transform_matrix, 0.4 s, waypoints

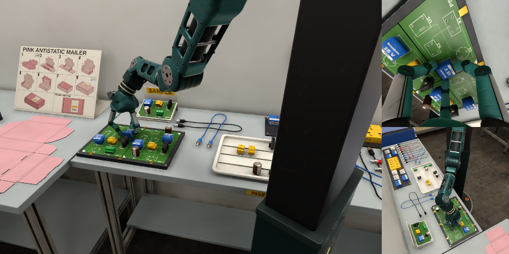R 549 -35 39, -1 1 -100, -50 -87 0, 40, tips 0 -28 152, 24 14 152, -25 14 153. Base. Camera -211 431 534, 60 -64 -49, -73 -68 -1
matrix: 0.866 -0.500 -0.012 0.549 -0.500 -0.866 0.011 -0.035 -0.016 -0.003 -1.000 0.039; gripper: 0.040; thumb: 0.000 -0.028 0.152; index: 0.024 0.014 0.152; middle: -0.025 0.014 0.153
base: 0.000 0.000 0.000

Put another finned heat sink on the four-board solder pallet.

matrix: 0.883 -0.469 0.019 0.545 -0.469 -0.883 0.008 -0.038 0.013 -0.016 -1.000 0.071; gripper: 0.035; thumb: 0.000 -0.026 0.152; index: 0.022 0.013 0.152; middle: -0.022 0.013 0.152
